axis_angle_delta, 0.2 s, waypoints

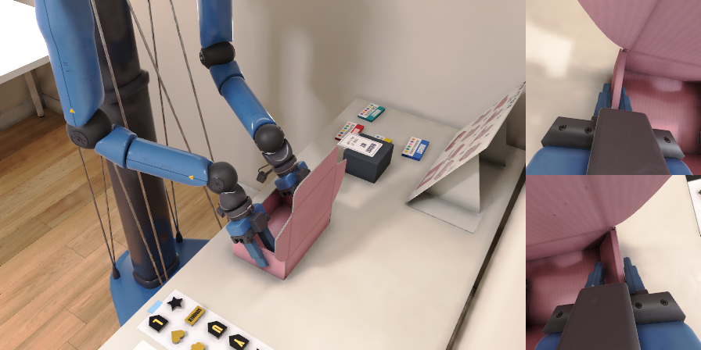R 462 -118 39, 57 0 -82, 0 -100 0, 38. L 459 95 27, 60 1 -80, 2 -100 0, 14. Base. Camera 893 -769 937, -43 64 -64, 83 56 0

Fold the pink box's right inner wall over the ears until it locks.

right position: 0.0 -0.3 -0.5; rotation: 0.03 -1.00 0.04 2.8; gripper: 2.7
left position: 0.0 0.1 -0.5; rotation: 0.16 -0.94 -0.29 1.0; gripper: 1.1
